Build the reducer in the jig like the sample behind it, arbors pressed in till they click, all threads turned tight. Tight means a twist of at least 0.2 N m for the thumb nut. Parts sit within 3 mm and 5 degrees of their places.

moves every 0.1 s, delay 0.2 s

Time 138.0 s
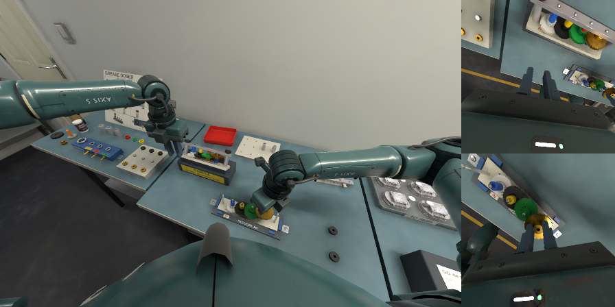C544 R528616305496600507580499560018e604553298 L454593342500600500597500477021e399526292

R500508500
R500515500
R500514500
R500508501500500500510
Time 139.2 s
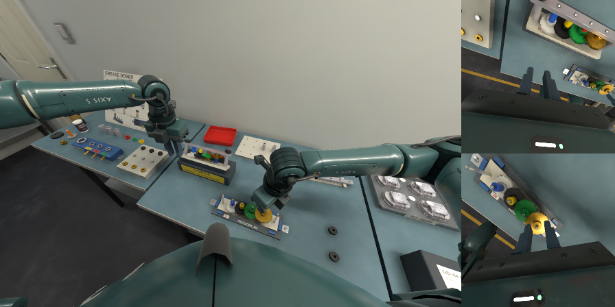C544 R529611311495600509582499558027e606550298 L454593342500600500597500477021e399526292

R509493553502507501500
R508493553502507501500
R509493553503508501500
R509493553503508501500
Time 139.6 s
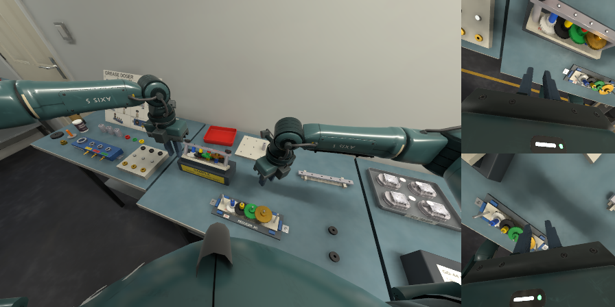C544 R532606332494599511588500548028e604547299 L454593342500600500597500477021e399526292

R509493553503508501500
R509493553503508501500
R509493554503508501500
R509493554503508501500
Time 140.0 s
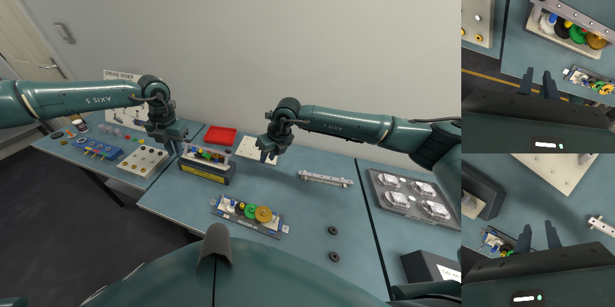C544 R536603354494599515593500537028e599546303 L454593342500600500597500477021e399526292

R509494553503507500500
R509496553504507500500
R509502552504508500500
R508511547504509500500
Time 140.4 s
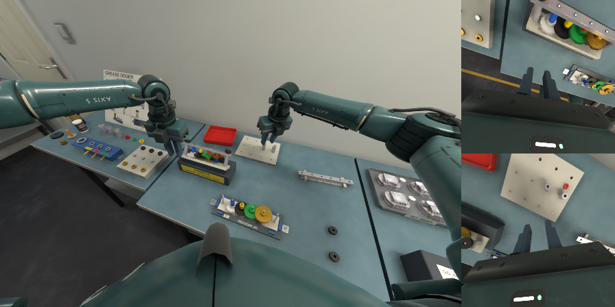C544 R540601376495598519596500527028e589545309 L454593342500600500597500477021e399526292

R505526529503507500500
R502538511502504500500
R501536502
R500525500
